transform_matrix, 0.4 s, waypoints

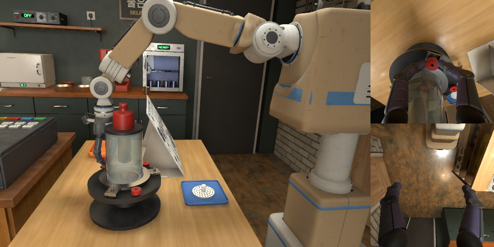R 385 -139 474, 0 0 -100, 0 100 0, 126, tips 0 -74 146, 0 74 147. L 105 736 141, 0 0 -100, 90 -44 0, 20, tips 0 19 145, 0 -18 146. Base. Camera -655 592 480, 95 -14 -27, -13 -99 4
right matrix: -1.000 0.000 -0.002 0.385 0.000 1.000 -0.002 -0.139 0.002 -0.002 -1.000 0.474; gripper: 0.126; thumb: 0.000 -0.074 0.146; index: 0.000 0.074 0.147
left matrix: 0.438 0.899 -0.003 0.105 0.899 -0.438 0.000 0.736 -0.001 -0.003 -1.000 0.141; gripper: 0.020; thumb: 0.000 0.019 0.145; index: 0.000 -0.018 0.146
base: 0.000 0.000 0.000

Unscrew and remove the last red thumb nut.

right matrix: -1.000 0.000 -0.001 0.385 0.000 1.000 -0.002 -0.139 0.001 -0.002 -1.000 0.474
left matrix: 0.091 0.996 -0.009 0.104 0.996 -0.091 0.000 0.736 -0.001 -0.009 -1.000 0.141; gripper: 0.006; thumb: 0.000 0.005 0.140; index: 0.000 0.004 0.137
